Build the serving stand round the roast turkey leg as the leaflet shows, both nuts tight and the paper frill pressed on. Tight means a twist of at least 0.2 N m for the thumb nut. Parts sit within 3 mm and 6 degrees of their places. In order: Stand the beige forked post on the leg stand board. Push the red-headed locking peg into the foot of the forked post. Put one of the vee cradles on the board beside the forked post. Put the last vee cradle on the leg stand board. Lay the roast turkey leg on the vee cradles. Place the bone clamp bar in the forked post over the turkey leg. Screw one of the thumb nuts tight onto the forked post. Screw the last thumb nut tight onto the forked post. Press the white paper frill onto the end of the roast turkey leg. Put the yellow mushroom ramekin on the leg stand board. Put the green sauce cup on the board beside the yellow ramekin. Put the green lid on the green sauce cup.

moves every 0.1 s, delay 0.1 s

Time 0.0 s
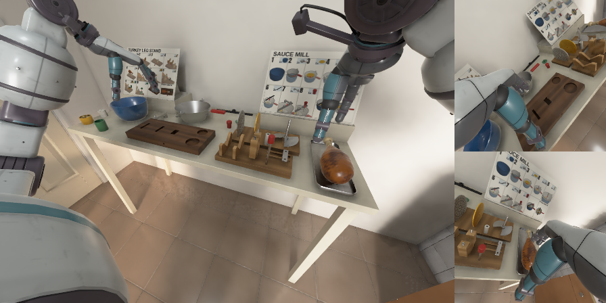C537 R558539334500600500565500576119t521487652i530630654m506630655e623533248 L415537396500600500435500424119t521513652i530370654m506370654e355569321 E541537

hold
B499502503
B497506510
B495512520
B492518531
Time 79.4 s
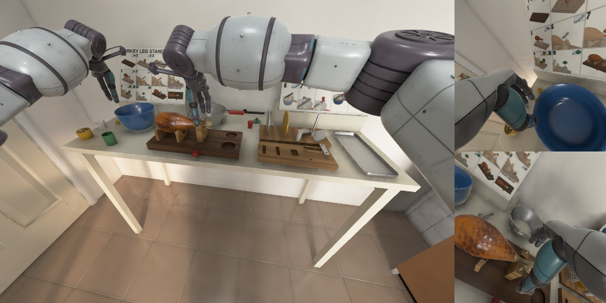C537 R475560394505600500516499599103t522496653i534619655m509619654e572510323 L364554434500600500571500429037t521471653i534413654m509413654e374531305 E500537

R571501486e567503479
R572503487e564505476
R571502488499501501500e562504472
R571503487e562507468
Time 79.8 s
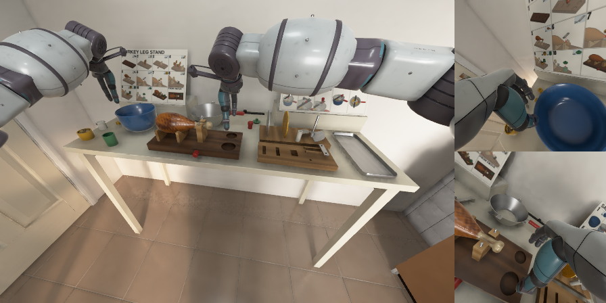C537 R503561389504600501516499599103t522496653i534619655m509619654e599512315 L364554435500600500571500429037t521471653i534413654m509413654e374531305 E500536

R571500487e559507465
R571501486499501500500e555508463
R571501487e553509460
R570501488499501501500e550511458
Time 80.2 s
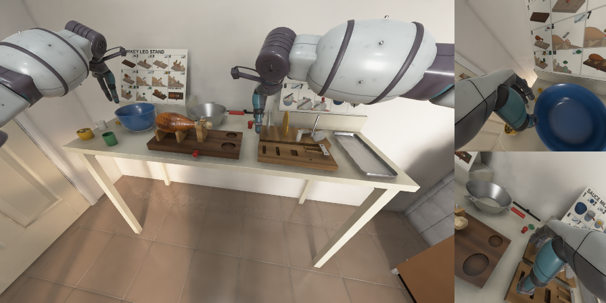C537 R531561384503600500518499598103t522496653i534619655m509619654e623515301 L364554435500600500571500429037t521471653i534413654m509413654e374531305 E500536

R570501488e548512455
R570501487e544509453
R570500487500501501500e541509451
R570500487e537511451
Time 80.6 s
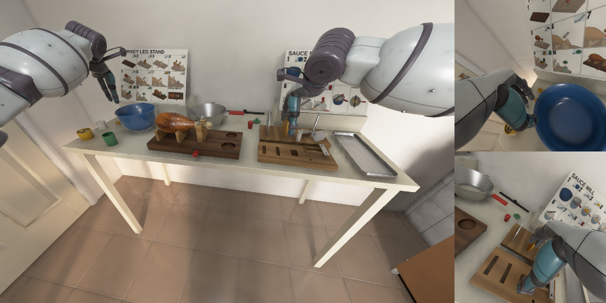C537 R559562379502600500518500598103t522496653i534619655m509619654e643519283 L364554435500600500571500429037t521471653i534413654m509413654e374532305 E500536

R571501487e534513450
R568506488e529513453
R562514489500501501500e524514456
R545522492
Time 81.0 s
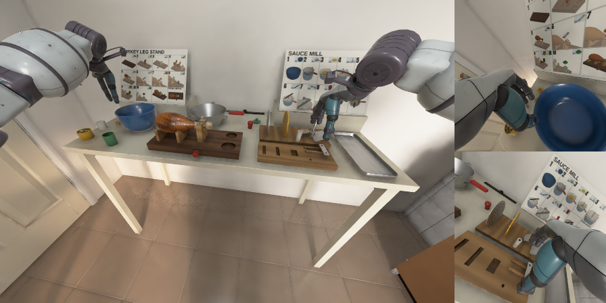C537 R587563374501600500519500598103t522496653i534619655m509619654e657524263 L364554435500600500571500429037t521471653i534413654m509413654e374532305 E500536

R523526495
R505521499
R499512501
hold
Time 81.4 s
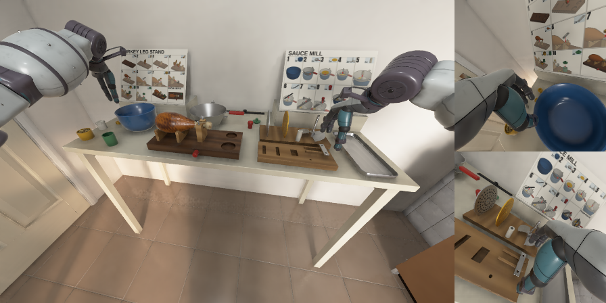C537 R595571372500600500519500598103t522496653i534619655m509619654e661528254 L364554435500600500571500429037t521471653i534413654m509413654e374531305 E500536

hold
hold
hold
hold
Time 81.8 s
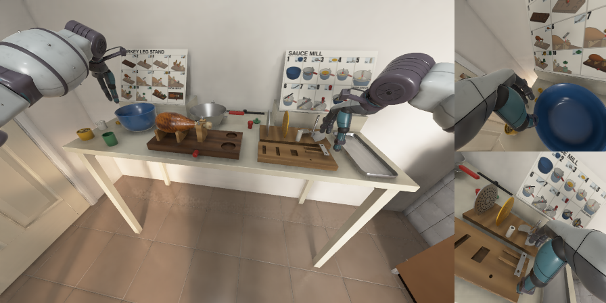C537 R595572372500600500519500598103t522496653i534619655m509619654e661529254 L364554435500600500571500429037t521471653i534413654m509413654e374531305 E500536

Rt500499500i499502500m499493499
Rt500496500i495505500m498467490
Rt500492499i492508499m498443465
Rt500492499i492507499m500449446
Rt500494499i493504499
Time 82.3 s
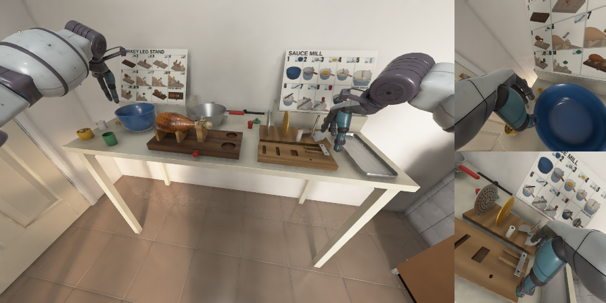C537 R595572372500600500519500598088t521490653i527627654m507569629e661529254 L364554435500600500571500429037t521471653i534413654m509413654e374531305 E500536

Ri496501499m501493481
Rm501498492
Rm501500494
hold
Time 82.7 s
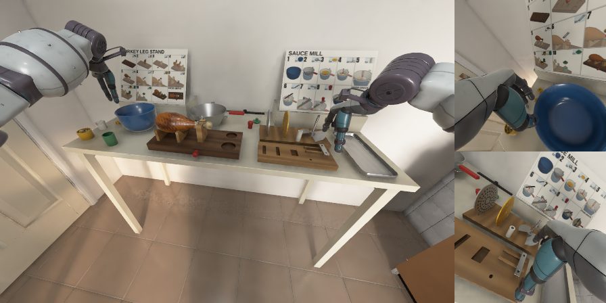C537 R595572372500600500519500598085t522486652i522629653m508554596e661529254 L364554435500600500571500429037t521471653i534413654m509413654e374531305 E500536

hold
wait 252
R499510502t500504501i500490502
R499520503t500507502i500488502
R499528503t500510501
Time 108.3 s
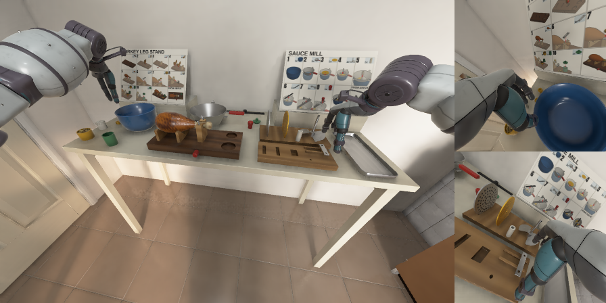C537 R595574373500600500519500598080t522488652i522623654m509555593e661529255 L364554435500600500571500429037t521471653i534413654m509413654e374532305 E500536

R499526503500499500500t500510500i500494500
R499521501t500502501i500496501e501503499
R500515500t500512502i500484501m500500497e501500498
R500508500t500503500i499499500m499500500
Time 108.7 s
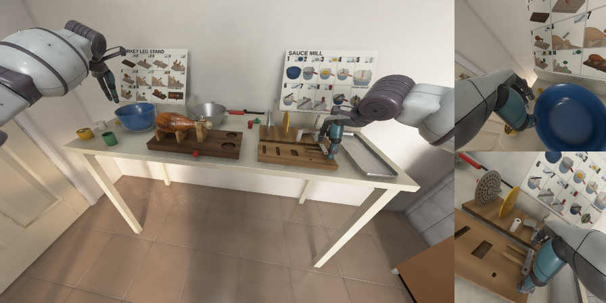C537 R595583373500600500518500598067t521497654i522614655m509555593e661531255 L364554435500600500571500429037t521471653i534413654m509413654e374531305 E500536

Rt500498498
Rt500495498
Rt500498500i500501500
Rt500513501i501487500m501500498
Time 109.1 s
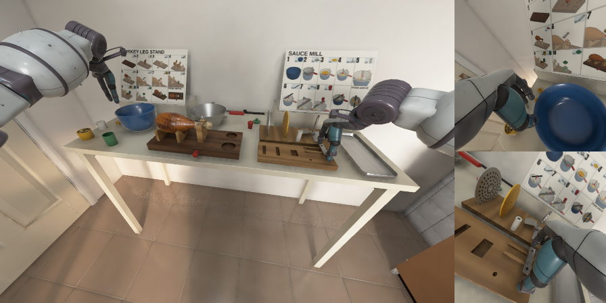C537 R595585374500600500518500598065t521499653i521613655m508555593e661532255 L364554435500600500571500429037t521471653i534413654m509413654e374532305 E500536

Rt500503500i500499500m501500500
R500500500500501500500t500503499i500499499
Rt500503499i500499499m500500501
R500500500500500500500t500508500i500492500
